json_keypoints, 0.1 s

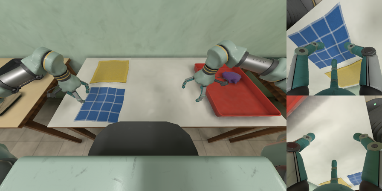R 449 -305 139, 0 0 -100, -48 88 0, 110, tips 0 -63 147, 55 32 147, -55 31 147. L 418 360 130, 0 0 -100, 0 100 0, 60, tips 0 38 147, 33 -19 146, -33 -19 147. Base. Head 0 54. Camera 98 -1 587, 58 0 -82, 0 -100 0
{"right": {"points": [448.9, -305.4, 259.5, 480.0, -362.5, 139.4, 417.9, -247.8, 139.6], "thumb": [0.0, -63.4, 146.7], "index": [54.5, 31.6, 146.6], "middle": [-55.0, 31.4, 146.7]}, "left": {"points": [418.0, 359.4, 250.2, 417.6, 399.6, 130.3, 417.9, 320.1, 130.0], "thumb": [0.0, 38.0, 146.6], "index": [32.6, -19.0, 146.3], "middle": [-32.7, -18.7, 146.5]}, "base": [0.0, 0.0, 0.000], "head": [0.001, 0.950]}

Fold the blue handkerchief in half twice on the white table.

{"right": {"points": [449.2, -304.1, 259.7, 480.4, -361.5, 139.6, 418.0, -246.4, 139.7], "thumb": [0.0, -63.7, 146.3], "index": [55.0, 31.8, 146.3], "middle": [-55.5, 31.5, 146.4]}, "left": {"points": [418.4, 360.5, 249.6, 417.9, 400.9, 129.8, 418.2, 321.0, 129.4], "thumb": [0.0, 38.2, 146.8], "index": [32.8, -19.4, 146.7], "middle": [-33.4, -19.0, 146.8]}, "base": [-9.0, 60.0, 0.001]}
